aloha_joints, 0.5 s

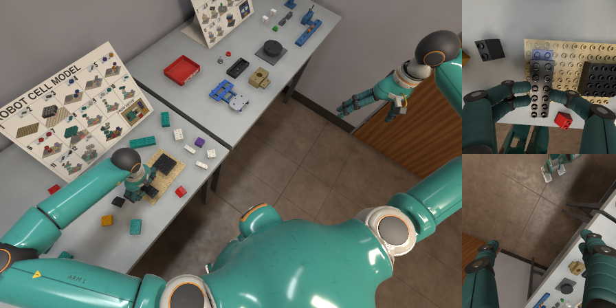R joints 104 102 -59 110 119 -112 -27, 333 -383 344, 1 0 -100, 40 92 0, 126, tips 0 -75 146, 12 74 147, -12 74 147. L joints 81 82 -79 117 -91 73 2, 404 298 48, 1 -1 -100, 63 -78 1, 25, tips 0 23 130, 12 -19 131, -12 -19 131. Torso joints 474. Base. Camera 96 189 875, 38 -24 -89, -32 -94 12
[1.411, 1.433, -1.385, 2.049, -1.584, 1.277, 0.041, 0.20, 0.000, 0.023, 0.130, 0.012, -0.019, 0.131, -0.012, -0.019, 0.131, 1.818, 1.786, -1.031, 1.913, 2.074, -1.961, -0.479, 1.00, 0.000, -0.075, 0.146, 0.012, 0.074, 0.147, -0.012, 0.074, 0.147, 0.474, 0.000, 0.000, 0.000]

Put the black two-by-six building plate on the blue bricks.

[1.371, 1.423, -1.390, 2.001, -1.599, 1.220, -0.005, 0.08, 0.000, 0.003, 0.118, 0.012, -0.003, 0.123, -0.012, -0.003, 0.123, 1.819, 1.785, -1.031, 1.913, 2.074, -1.961, -0.478, 1.00, 0.000, -0.075, 0.146, 0.012, 0.074, 0.147, -0.012, 0.074, 0.147, 0.474, 0.000, 0.000, 0.000]
